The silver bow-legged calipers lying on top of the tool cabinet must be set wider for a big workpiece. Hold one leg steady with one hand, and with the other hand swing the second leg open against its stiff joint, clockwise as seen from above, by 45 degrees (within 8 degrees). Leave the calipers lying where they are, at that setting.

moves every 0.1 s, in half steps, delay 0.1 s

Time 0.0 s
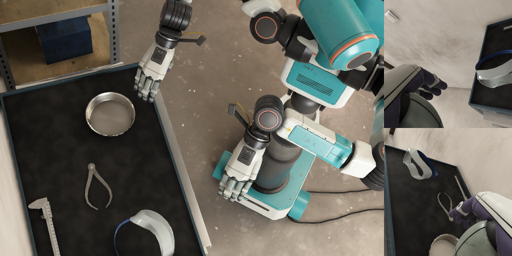C564 R513895477500600500454500411093t515490622i521603619m504605623r487605619l472601598e543837578 L561881403500600500546500589093t515510622i521397619m504395623r487394619l472398598e650852401

hold
Lt507496501i500497499m500499500
Lt534477501i501491496m500490498r500496499
Lt556447489i503477487m500481494r498486493l497496497
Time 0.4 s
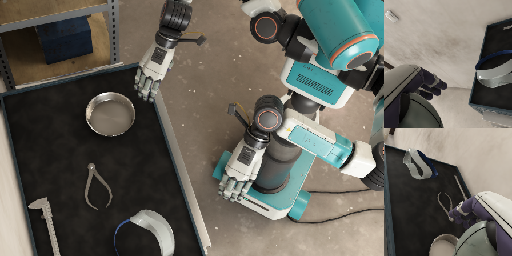C564 R513895477500600500454500411093t515490622i521603619m504605623r487605619l472601598e543837578 L561881403500600500546500589093t520507623i521395618m504394623r487394619l472398598e651852401

Lt550423469i505471479m500466482r497476485l494491493
Lt513415455i504475479m500470481r496471477l491485487
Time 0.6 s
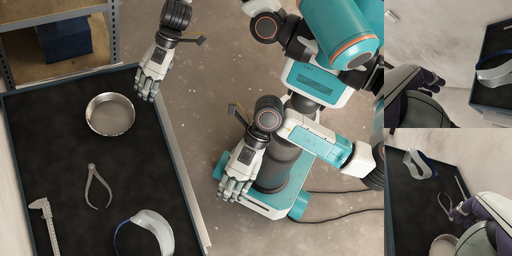C564 R513895477500600500454500411093t515490622i521603619m504605623r487605619l472601598e543837578 L561881403500600500546500589080t564475619i523379611m504380619r486385615l470396597e650852401

Lt485438463r497479481l492486485
Li501497497m501491492r498494494l496495494
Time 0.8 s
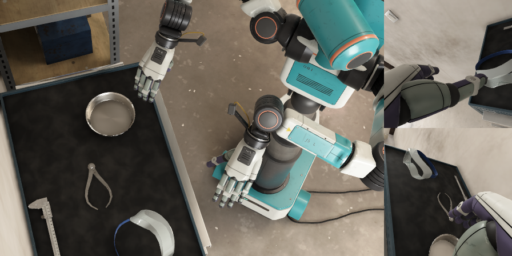C564 R513895477500600500454500411093t515490622i521603619m504605623r487605619l472601598e543837578 L561881403500600500546500589042t577418586i526363596m504358605r484365600l464386589e650852402

Lt489491495i499505505r499499499l498498498
Lt495506505i493527521m499517513r500506506l499502502
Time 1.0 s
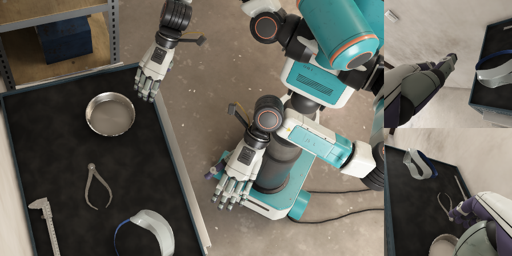C564 R513895477500600500454500411093t515490622i521603619m504605623r487605619l472601598e543837578 L561881403500600500546500589027t561400576i526362595m504354601r483362597l462382584e650852402

Lt492520511i491556527m499565522r502545522l500515511
Lt482534510i494574518m501595501r506588507l509557516
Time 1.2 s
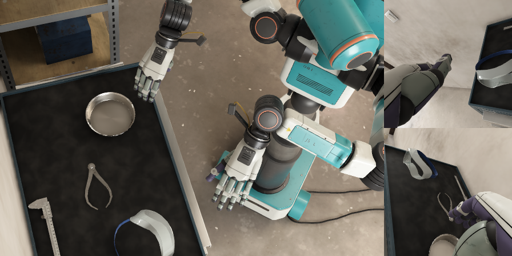C564 R513895477500600500454500411093t515490622i521603619m504605623r487605619l472601598e543837578 L561881403500600500546500589017t557404580i522379610m504365610r483366601l461383586e650852402

Lt471542500i498556505m503584471r508592475l517576495
Lt472535494m500546466l516563475
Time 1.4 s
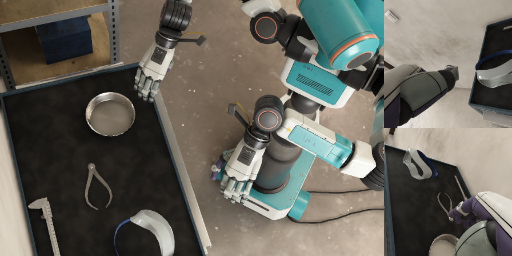C564 R513895477500600500454500411093t515490622i521603619m504605623r487605619l472601598e543837578 L561881403500600500546500589000t545425587i518430623m506434617r487431616l466421603e650852402

Lt483521495i500507498m500513483l514528475
Lt493508498i500503499m501504492r501505492l507507487
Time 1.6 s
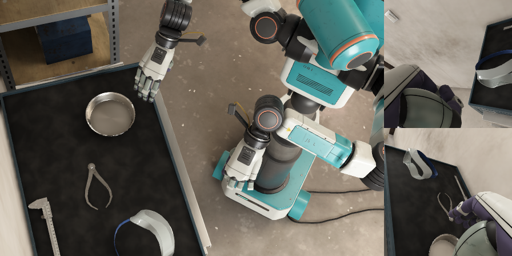C564 R513895477500600500454500411093t515490622i521603619m504605623r487605619l472601598e543837578 L561881403500600500546500589000t527449584i517444621m506461592r491465587l477464582e650852402

Lt498501497r500503493l503502494
Rt507504501i500503499m500501500 Lt497502497i500505498l502501495
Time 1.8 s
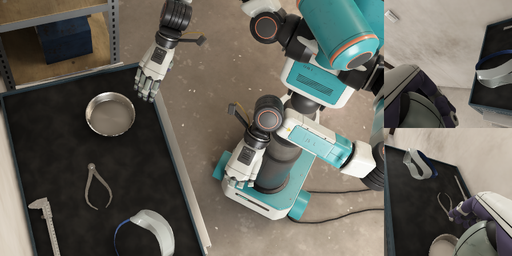C564 R513895477500600500454500411093t515490622i521603619m504605623r487605619l472601598e543837578 L561881403500600500546500589000t524453582i517446620m506462589r491468583l480467575e650852402

Rt534523501i501509496m500510498r500504498 Li500504499r500501498l501501497
Rt556553489i503523487m500522492r498514493l497504497 Li501504499r500500499l500500498
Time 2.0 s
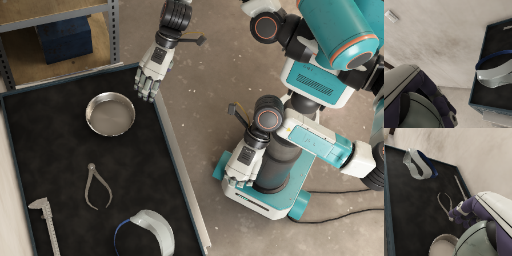C564 R513895477500600500454500411093t520493623i521605618m504606623r487606619l472601598e543837578 L561881403500600500546500589000t522454580i517449619m506463587r491469579l481468572e650852402

Rt550577469i505529479m500531486r497523486l494509493
Rt513585455i504525479m501533477r496528479l491515487 Li499500500
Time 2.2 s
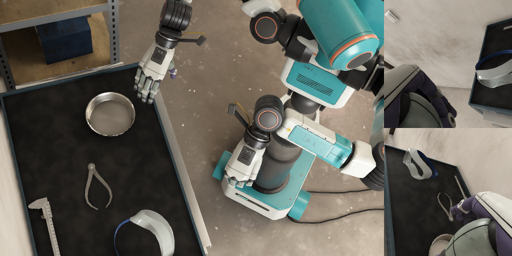C564 R513895477500600500454500411081t563525619i523621611m504622618r486615615l470604597e543837578 L561881403500600500546500589000t522455580i518451619m506463586r491469579l481468571e650852402

Rt486562463l492514485 Li500499500
Rt479533480i501503497m500508492l496505494
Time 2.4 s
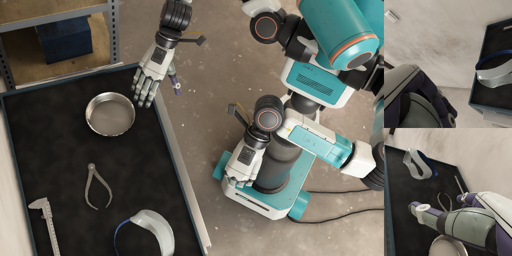C564 R513895477500600500454500411043t576582586i526637596m504643604r484634601l464614589e543837578 L561881403500600500546500589000t521455580i518450619m506463586r491469578l481468570e650852402

Rt487511495i500497503m500499501r499504495l498502497
Rt494498505i501490509m500477518r500494506l499498502
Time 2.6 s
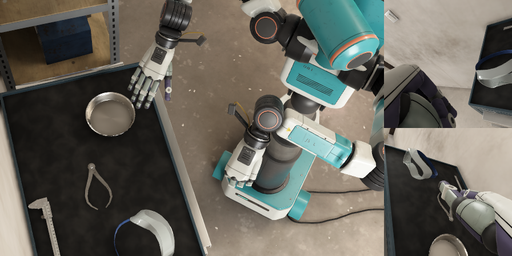C564 R513895477500600500454500411027t561600576i527638595m504648599r483639596l461618584e543837578 L561881403500600500546500589000t521455580i518450619m506463586r491469578l481468570e650852402

Rt491489513i502487511m500422521r502450523l501480515
Rt484482516i502478516m501398491r506404505l511438515
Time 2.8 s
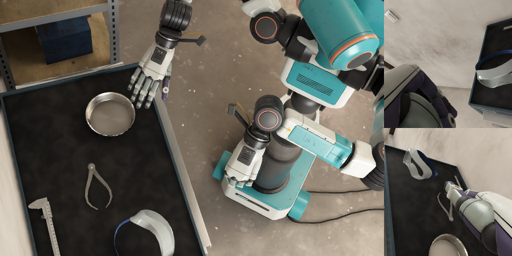C564 R513895477500600500454500411018t557599580i527632601m504632613r483634601l461616585e543837578 L561881403500600500546500589000t521455580i518450619m506463586r491469578l481468570e650852402

Rt478484511m501415459r508405470l518420489
Rt483488506i501489507m501458458r500441455l515437467
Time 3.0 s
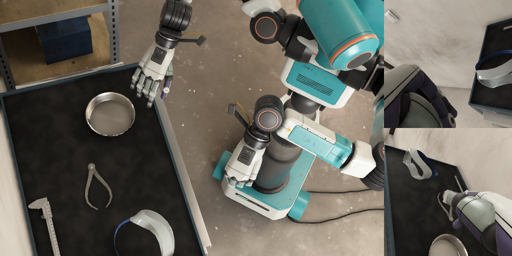C564 R513895477500600500454500411000t546588591i529619611m505553612r492564614l468574603e543837578 L561881403500600500546500589000t521455580i518450619m506463586r491469578l481468570e650852402

Rt491494502i500495503r501480469l512473466
Rt497497501i500497501m500497491r502495484
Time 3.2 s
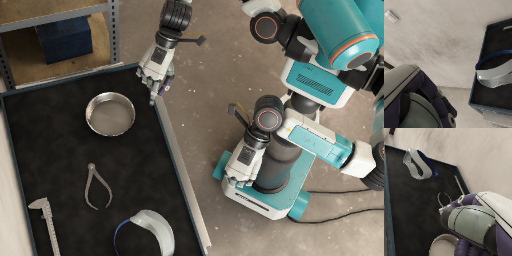C564 R513895477500600500454500411000t534581594i529612615m505531582r490529580l478531576e543837578 L561881403500600500546500589000t521455580i518450619m506463586r491469578l481468570e650852402

Rt500498500m500498493l502499494
R491498489502500499500t500498501m500499495r501499497l501499497 L484500504499502503500
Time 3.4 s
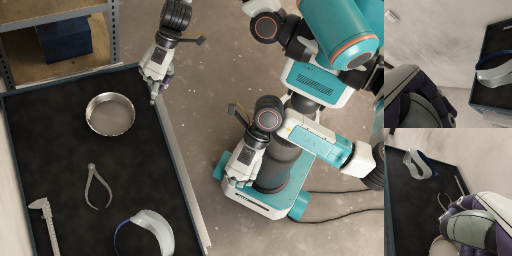C564 R513895477500600500454500411000t532580594i529610616m505530578r491527572l481529566e543837578 L561881403500600500546500589000t521455580i518450619m506463586r491469578l481468570e650852402

R478496469502500496500t500499500r500499497 L457500509500508507500
R461494451505500493500l501500499 L431502512498512513500
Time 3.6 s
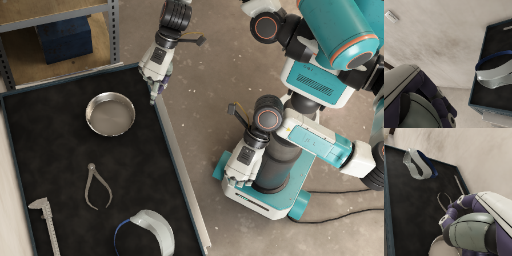C564 R512894475501600501454501411000t533578595i529610616m505529574r492526570l481528565e539837575 L559880404498600500547501588000t521455580i518450619m506463586r491469578l481468570e648853402

R451492438507500492500 L414504515497514515500
R447488431506502490500r500500499e439506422 L404506518498516517500
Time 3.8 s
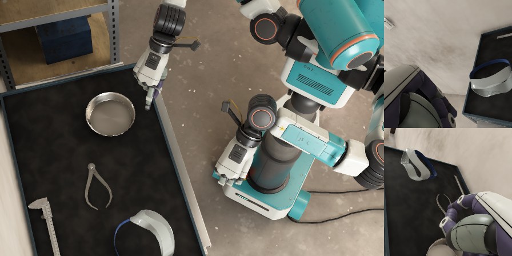C564 R507894469504600503454505411000t533578594i529610616m505529574r492526569l481528564e532839567 L550881405493600499551504586000t521455580i518450619m506463586r491469578l481468570e642854404

R445486428506502490500e448498412 L398506519497518518500
R444484426507500492500e458490406 L396506520496518521500e449502531
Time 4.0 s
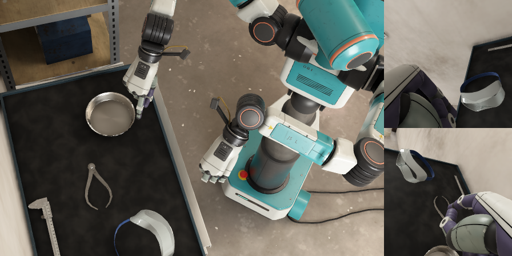C564 R501892461508600506454509412000t533578594i529610616m505529574r492526569l481528564e526839557 L539882407487599499556508582000t521455580i518450619m506463586r491469578l481468570e636856407

R441484425507500489500e470482400 L395508518496518521500e455484537
R441482425507502489500 L397506517497520523500e453490538
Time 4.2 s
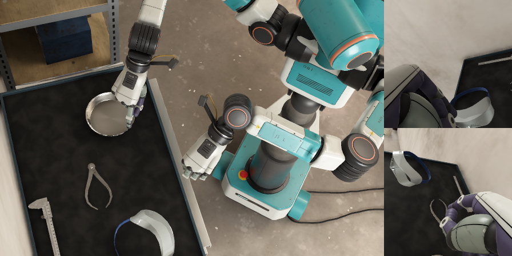C564 R495891453512599509454514412000t533578594i529610616m505529574r492526569l481528564e522837546 L527883409480598499561513578000t521455580i518450619m506463586r491469578l481468570e630855412

R443480424506502490500 L397506517497520523500e446516538
R445480423506500490500 L395510518497522523500e444534539
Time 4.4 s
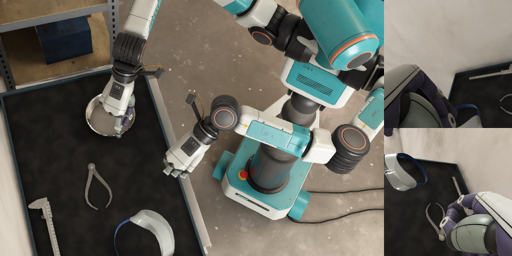C564 R488889445517598512454519413000t533578594i529610616m505529574r492526569l481528564e520835533 L515883412472596500566519573000t521455580i518450619m506463586r491469578l481468570e624856416

R443482424509500488500 L395512518496524525500e440542541
R446482430509502488500 L405512515496524525500e449544540
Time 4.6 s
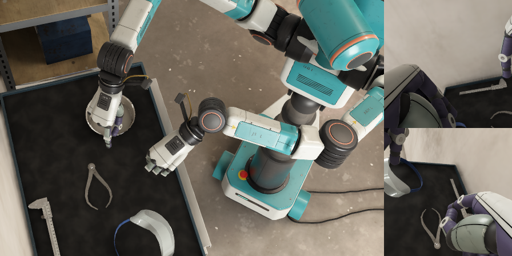C564 R482887436521596515456523413000t533578594i529610616m505529574r492526569l481528564e519835519 L503884414465594502570525567000t521455580i518450619m506463586r491469578l481468570e618860421

R453484437507502489500e494540377 L420512513496522525500e456544536
R463486455507502492500e495550395 L439510510498518524500e469538527
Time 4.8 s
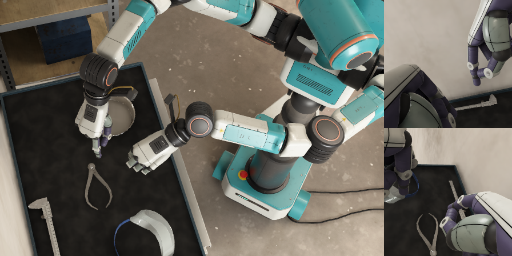C564 R477885429526595519457529415000t533578594i529610616m505529574r492526569l481528564e519839505 L493886415457590504573532560000t521455580i518450619m506463586r491469578l481468570e612865425

R472492472507502492500 L458508508498516520500
R488496486 L479506503498510513500
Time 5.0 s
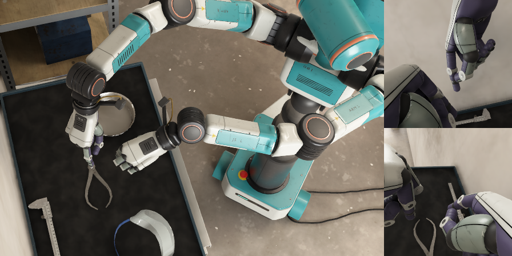C564 R473884424530593521458533416000t533578594i529610616m505529574r492526569l481528564e519844494 L486887417450586507574539555000t521455580i518450619m506463586r491469578l481468570e610868428

R499498494 L494500501499504505500
R499496503500500500500
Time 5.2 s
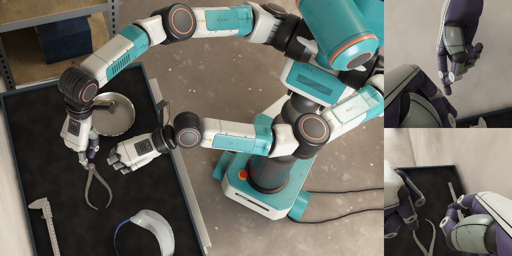C564 R472884423532592522458534416000t533578594i529610616m505529574r492526569l481528564e520845492 L484888417447584508574542552000t521455580i518450619m506463586r491469578l481468570e610869428

hold
hold
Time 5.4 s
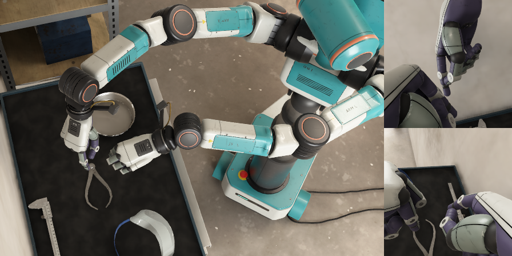C564 R472883423532592522458535416000t533578594i529610616m505529574r492526569l481528564e520845492 L484887417447584508575542552000t521455580i518450619m506463586r491469578l481468570e610869428

hold
hold
